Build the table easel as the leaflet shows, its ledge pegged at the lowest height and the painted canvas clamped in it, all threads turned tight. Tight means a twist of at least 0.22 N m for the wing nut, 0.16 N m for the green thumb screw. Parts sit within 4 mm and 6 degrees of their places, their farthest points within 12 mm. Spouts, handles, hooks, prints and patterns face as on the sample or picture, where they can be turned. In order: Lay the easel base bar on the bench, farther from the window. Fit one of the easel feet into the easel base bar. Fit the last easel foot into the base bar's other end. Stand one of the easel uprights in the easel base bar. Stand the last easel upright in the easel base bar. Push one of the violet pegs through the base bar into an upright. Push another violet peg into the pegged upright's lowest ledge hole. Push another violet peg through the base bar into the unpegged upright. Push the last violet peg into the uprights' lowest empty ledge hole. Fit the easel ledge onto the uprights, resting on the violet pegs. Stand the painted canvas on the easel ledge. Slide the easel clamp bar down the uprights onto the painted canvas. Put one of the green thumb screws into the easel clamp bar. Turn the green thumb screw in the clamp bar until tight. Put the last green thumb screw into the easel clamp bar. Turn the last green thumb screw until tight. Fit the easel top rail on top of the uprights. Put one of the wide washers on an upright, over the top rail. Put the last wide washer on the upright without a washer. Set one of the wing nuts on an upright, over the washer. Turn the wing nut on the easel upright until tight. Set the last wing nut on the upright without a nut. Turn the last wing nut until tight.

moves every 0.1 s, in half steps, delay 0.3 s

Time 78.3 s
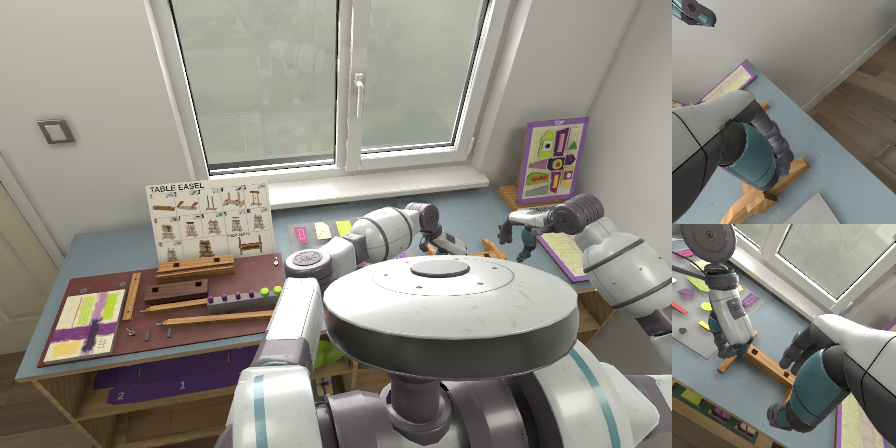C541 R628709464500600500473500596056t521520653i530596654m506597654e685693344 L591753480501600501400501502000t517446649i526436654m505438653e481685410

Lt500508502i498495502m500498501 B501516496
Lt500508502 B501514496
Li500497501 B501511497
B501507498
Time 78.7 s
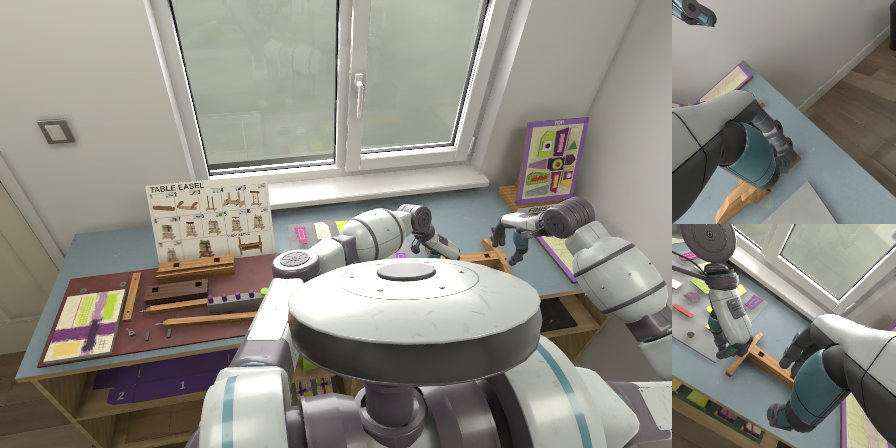C541 R623709462500600500475500597056t521520653i530596654m506597654e679693341 L586754478501600501400501504000t519445649i532438654m505437654e476685410

Lt502489496i499508497m500504498 B500504499
Lt504476491i498517493m501508496
Lt505470487i498520490m501510495
Lt503479491i498514493m501507496
